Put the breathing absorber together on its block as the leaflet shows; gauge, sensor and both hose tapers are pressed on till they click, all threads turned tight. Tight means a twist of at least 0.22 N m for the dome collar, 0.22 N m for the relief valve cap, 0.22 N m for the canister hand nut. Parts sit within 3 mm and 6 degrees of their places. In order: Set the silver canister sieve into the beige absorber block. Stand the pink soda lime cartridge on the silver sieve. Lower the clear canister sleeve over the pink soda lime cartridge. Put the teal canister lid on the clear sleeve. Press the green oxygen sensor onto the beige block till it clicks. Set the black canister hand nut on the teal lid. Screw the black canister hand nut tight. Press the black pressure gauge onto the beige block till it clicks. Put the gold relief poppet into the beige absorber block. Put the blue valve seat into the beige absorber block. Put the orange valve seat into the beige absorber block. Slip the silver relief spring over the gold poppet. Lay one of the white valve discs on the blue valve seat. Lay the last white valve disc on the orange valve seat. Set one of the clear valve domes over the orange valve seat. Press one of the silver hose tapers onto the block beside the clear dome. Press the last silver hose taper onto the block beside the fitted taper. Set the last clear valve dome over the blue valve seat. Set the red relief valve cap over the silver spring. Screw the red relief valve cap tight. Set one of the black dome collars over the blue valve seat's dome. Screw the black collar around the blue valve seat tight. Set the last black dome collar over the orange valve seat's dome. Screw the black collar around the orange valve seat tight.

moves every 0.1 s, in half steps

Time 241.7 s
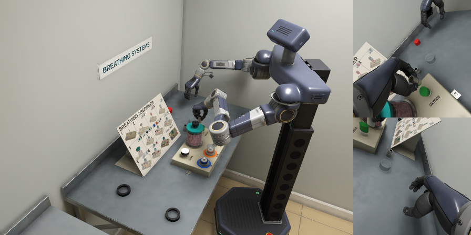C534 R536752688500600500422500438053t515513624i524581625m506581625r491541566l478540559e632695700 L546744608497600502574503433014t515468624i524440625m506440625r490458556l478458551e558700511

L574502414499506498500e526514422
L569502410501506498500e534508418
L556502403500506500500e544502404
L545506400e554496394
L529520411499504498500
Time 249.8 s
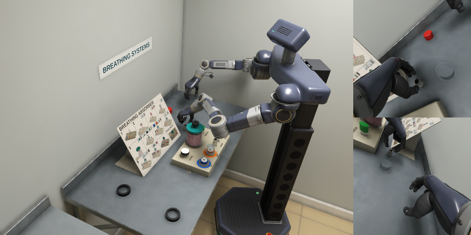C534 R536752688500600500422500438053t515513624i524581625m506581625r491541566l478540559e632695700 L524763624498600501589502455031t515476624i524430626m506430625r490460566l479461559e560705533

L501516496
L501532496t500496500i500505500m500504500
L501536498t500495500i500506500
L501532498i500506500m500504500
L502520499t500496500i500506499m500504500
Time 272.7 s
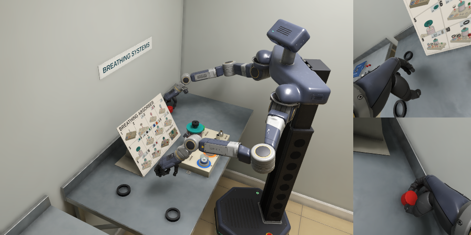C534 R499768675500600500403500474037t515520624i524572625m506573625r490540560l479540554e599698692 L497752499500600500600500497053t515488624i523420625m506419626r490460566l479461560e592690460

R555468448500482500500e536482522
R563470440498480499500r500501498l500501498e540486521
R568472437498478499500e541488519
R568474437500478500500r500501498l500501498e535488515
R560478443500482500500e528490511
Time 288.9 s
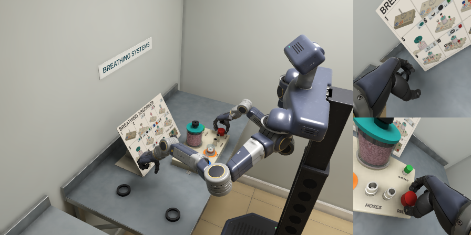C534 R577758598500600500419501558049t515514624i524578626m506579626r490540566l479539560e656745550 L475752507500600500589500455053t515488624i523420625m506419626r490460566l479461560e544690431

R504500501500402500500
R504500501502398501500
R502500501501396502500
R502500499500396500500
R504500499498396499500e494492637
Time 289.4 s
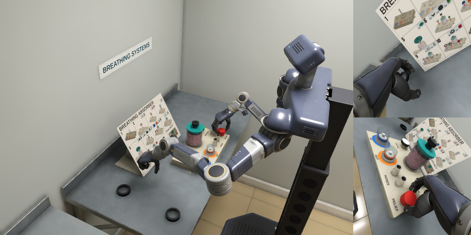C534 R577758598500600501403500476049t515514624i524578626m506579626r490540566l479539560e654747570 L475752507500600500589500455053t515488624i523420625m506419626r490460566l479461560e544690431

R504500499498396499500
R506502502501396498500
R504502499500396500500
R502500499498396499500e470442624
R502498499498398499500e471418637
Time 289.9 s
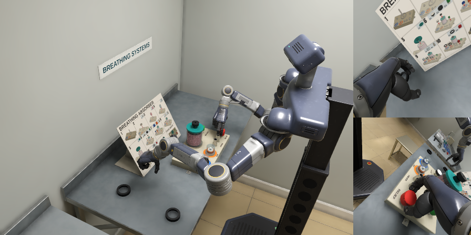C534 R577757598500600500475500403048t515515624i524578626m506577625r490540566l479539560e648738604 L475752507500600500589500455053t515488624i523420625m506419626r490460566l479461560e544690431

R504500499500398500500e462398633
R504502499500398500500e446384614
R504500499500398500500e427376591
R502498501500402500500t500505500i500494500m500495500e417376563
R502498501498414499500e421394535
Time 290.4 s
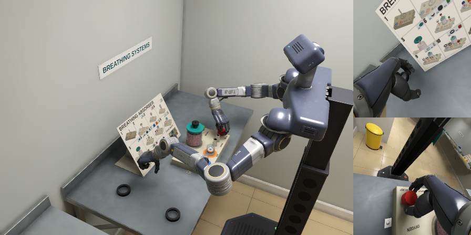C534 R577758598500600501563500423044t515517624i524575626m506576625r490540566l479539560e633707632 L475752507500600500589500455053t515488624i523420625m506419626r490460566l479461560e544690431

R502498501498432499500t500505500i500493500m500495500e437426513
R504498501499460502500t500504500i499493500m500495500
R504500501499494502500i499496499m500498499
R502500501500532500500t501511498i499493498m500495498r500500498l500500498
R502500501500562500500t502518496i499491497m500493497r500500497l501500497e546520508
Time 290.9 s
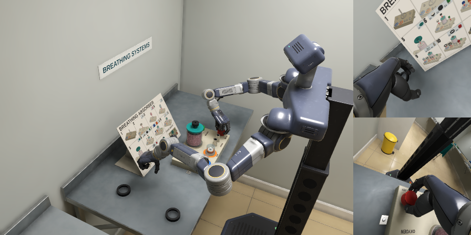C534 R577758598500600500569500428038t514519624i524572626m506573625r490540565l479539559e627699634 L475752507500600500589500455053t515488624i523420625m506419626r490460566l479461560e544689431

R502500501500584500500t502519496i499490498m500492498
R502498501500598500500t502519496i499489498m500491498r500500497l501501497e587530506
R502498501500602500500r500500497
R502498501500602500500l500500498e601534491
R502498501499604502500t503518496i498488497m499490497r500500497l500500498
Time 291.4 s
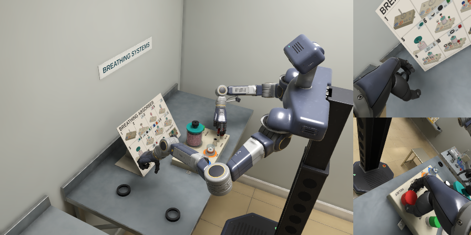C534 R577758598501600500495500400037t514521624i525572626m507573625r490540561l479540555e650707634 L475752507500600500589500455053t515488624i523420625m506419626r490460566l479461560e544690431

R502500501499604502500e600532472
R502500501500602500500r500501497l500501498
R502498501500602500500t502517497i498489498m500492498l500501498
R502500501500602500500t502519496m500491498
R502500499500602500500r499501499l500501498
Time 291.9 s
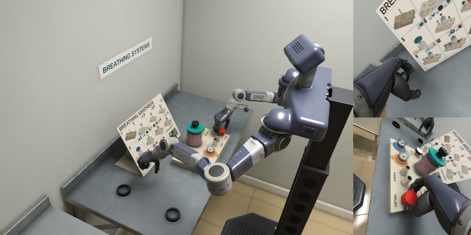C534 R577758598500600500410500456037t515521624i525572626m506573625r491541557l479541552e674716624 L475752507500600500589500455053t515488624i523420625m506419626r490460566l479461560e544690431

R502500499500602500500i498488497m500491497r499501499
R502500499500602500500
R500498500501604498500
R500498500501604498500r500501499
R501498502500604500500e433576400
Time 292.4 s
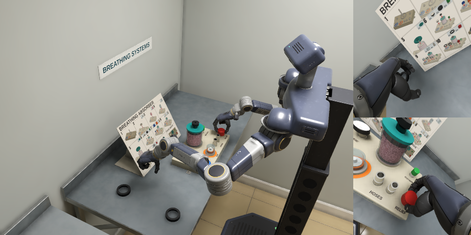C534 R577758598500600499412500548037t515520625i524571625m506572625r490542556l478542551e673734603 L475752507500600500589500455053t515488624i523420625m506419626r490460566l479461560e544690431

R501498502502598501500
R502498501502574499500
R502498501501548498500
R502496501501536498500
R504498501501534498500e461518387
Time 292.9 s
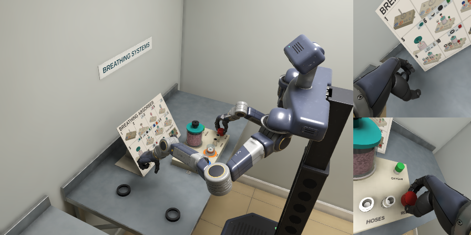C534 R577758598500600499452501588037t513519625i524570625m506571625r490543556l478542551e659746580 L475752507500600500589500455053t515488624i523420625m506419626r490460566l479461560e544690431

R506500500502536499500t505521495i499491498m500493498e460508358
R504500499502542499500t503513498i499495499m500496499e452496357
R502498501500554500500t499502500i500499500m500499500
R502498501500554500500t498498500i500501500m500501500e430468381
R502498501500532500500t499497500i500502500m500502500
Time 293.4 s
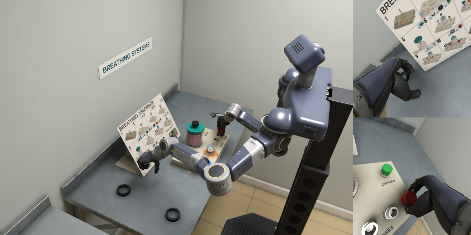C534 R577758598500600499493501600040t513517625i525572626m506573626r490543556l478542551e644743545 L475752507500600500589500455053t515488624i523420625m506419626r490460566l479461560e544689431

Rt501497500i500503500m500503500
Rt501495500i500507500m500505500r500499501l500499501
Rt501497500i499506500r500497503
Rt501499500r500498506l501498505
Rt501501500l500499504
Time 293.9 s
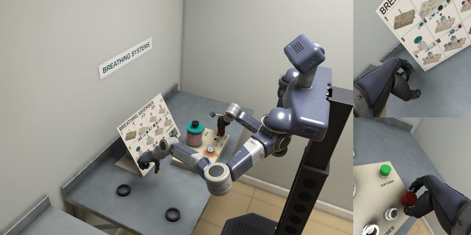C534 R577758598500600499494501600050t514513625i524579626m506579626r490540560l479540554e643742543 L475752507500600500589500455053t515488624i523420625m506419626r490460566l479461560e544689431

Rl500499503
R504500499t501501500r500500502l501498503
Rr500500502l501499503
Rr500500502
R502500501r500500502
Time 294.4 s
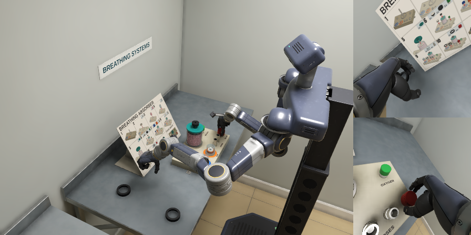C534 R577758598500600499494501600049t515514625i523579626m506579626r490540564l479539558e643743543 L475752507500600500589500455053t515488624i523420625m506419626r490460566l479461560e544689431

R502500501500498500500r500500502l500500501
R502500501500476500500r500500502l500500501
R504502501501448498500
R506500502502446501500
R504498501500460500500e544514576
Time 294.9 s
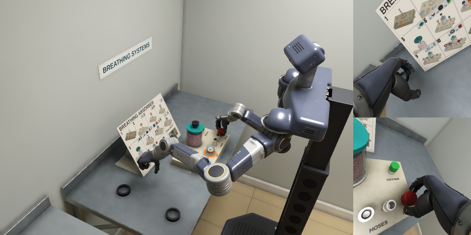C534 R577758598500600501463499593049t515514625i523579626m506579626r490540566l479539559e652746556 L475752507500600500589500455053t515488624i523420625m506419626r490460566l479461560e544689431

R500496500500468500500e521502516
R501498498500470500500
R503500497500470500500
R504500499499470502500
R506500502499466502500
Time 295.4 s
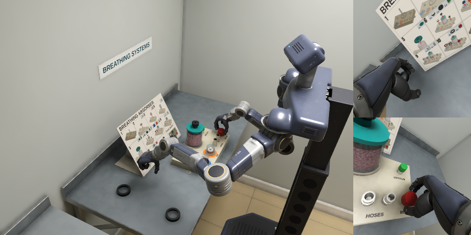C534 R577758598500600500438500578049t515514625i523579626m506579626r490540566l479539559e656745551 L475752507500600500589500455053t515488624i523420625m506419626r490460566l479461560e544689431

R505500503500444500500
R503500503500418500500
R502500501500402500500
R502498501502398501500
R502498501502396501500
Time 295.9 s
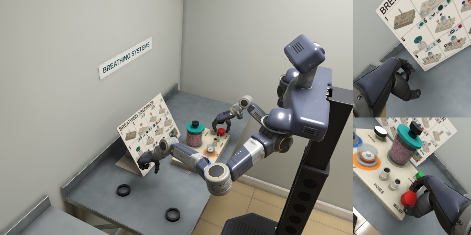C534 R577758598500600501400500509049t515514625i523579626m506579626r490540566l479539559e655746556 L475752507500600500589500455053t515488624i523420625m506419626r490460566l479461560e544689431

R502500501500396500500
R504502501498396499500e491498632
R506502500498396499500
R506502500499398498500
R504500499499398498500
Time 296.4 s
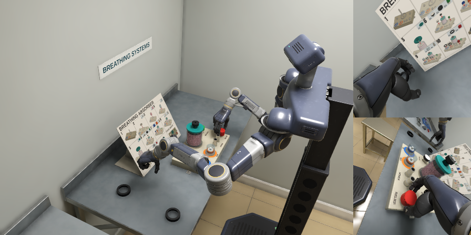C534 R577758598500600501436501423049t515514625i523579626m506579626r490540566l479539559e652744589 L475752507500600500589500455053t515488624i523420625m506419626r490460566l479461560e544690431

R502500499500396500500e472448625
R502500499499396502500e473424636
R504500499498398499500e465402634
R505500497499398498500m501503500e449388619
R504500499500398500500e431380598
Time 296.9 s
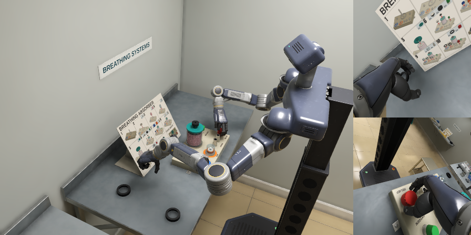C534 R577758598500600500519500402049t515514625i523579626m506579626r490540566l479539559e642722623 L475752507500600500589500455053t515488624i523420625m506419626r490460566l479461560e544689431

R502500501500400500500t500504500i500496500m500496500e420378570
R502498501498412499500t500505500i500495500m500495500e421388543
R502498501498426499500t500505500i500495500m500495500e431418517
R502498501499454502500t500505500i500494500m500495500
R502498499499486502500t500501500i500494500m500495500
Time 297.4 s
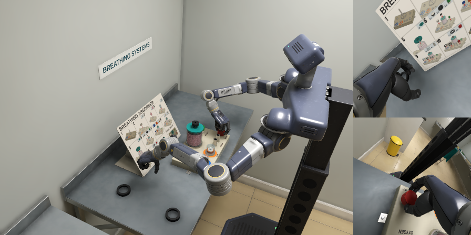C534 R577758598500600500580500440040t516519625i524573626m506573626r490540566l479539559e625699633 L475752507500600500589500455053t515488624i523420625m506419626r490460566l479461560e544689431

R504500499500526500500t500503499i500497499m500498499
R504500501500558500500t500511497i500495498m500496498r500500498l500501499e541516509
R502500501500580500500t501520496i499493498m500494498r500500497l501500497
R502500501500596500500t502521496i499492499m500492498l501501497e583532505
R502498501499602502500i499491498m499491497r500500497
